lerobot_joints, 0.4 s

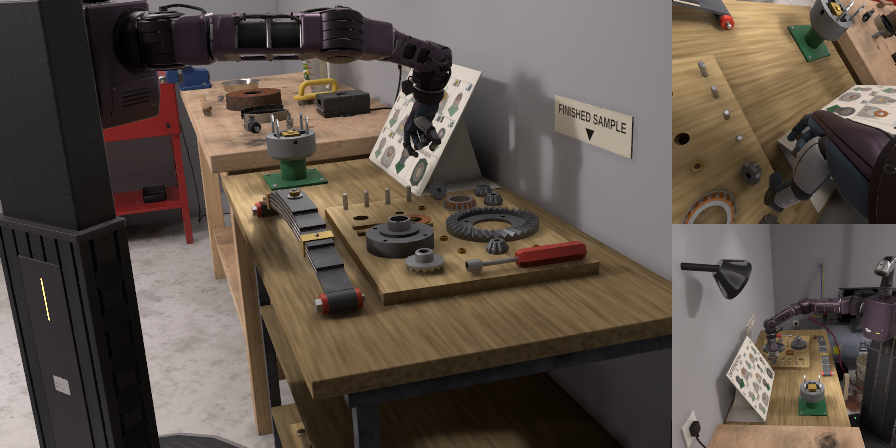R joints 89 58 -110 55 116 -69 -79, 499 -436 111, -14 -36 -92, 32 86 -39, 31, tips 13 10 91, 13 69 91, 5 36 62, -8 34 55, -18 33 50. Torso joints 720. Base. Camera -957 -1302 514, 76 58 -31, 59 -81 -7
{"j1.pos": 88.7, "j2.pos": 58.2, "j3.pos": -109.8, "j4.pos": 55.5, "j5.pos": 116.0, "j6.pos": -69.1, "j7.pos": -78.8, "grip.pos": 38, "thumb_x.pos": 12.8, "thumb_y.pos": 9.6, "thumb_z.pos": 90.8, "index_x.pos": 12.7, "index_y.pos": 69.2, "index_z.pos": 91.3, "middle_x.pos": 4.9, "middle_y.pos": 36.3, "middle_z.pos": 62.4, "ring_x.pos": -8.4, "ring_y.pos": 34.0, "ring_z.pos": 55.1, "little_x.pos": -17.7, "little_y.pos": 33.2, "little_z.pos": 49.5, "t1.pos": 720.3, "forward.pos": 0.0, "left.pos": 0.0, "turn_left.pos": 0.0}

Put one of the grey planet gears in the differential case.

{"j1.pos": 85.7, "j2.pos": 57.6, "j3.pos": -109.1, "j4.pos": 54.1, "j5.pos": 116.6, "j6.pos": -67.2, "j7.pos": -79.7, "grip.pos": 38, "thumb_x.pos": 12.0, "thumb_y.pos": 9.4, "thumb_z.pos": 90.9, "index_x.pos": 12.6, "index_y.pos": 69.9, "index_z.pos": 91.7, "middle_x.pos": 5.0, "middle_y.pos": 37.0, "middle_z.pos": 62.9, "ring_x.pos": -8.5, "ring_y.pos": 34.7, "ring_z.pos": 54.2, "little_x.pos": -17.6, "little_y.pos": 33.3, "little_z.pos": 49.1, "t1.pos": 720.3, "forward.pos": -0.1, "left.pos": -0.1, "turn_left.pos": 0.0}
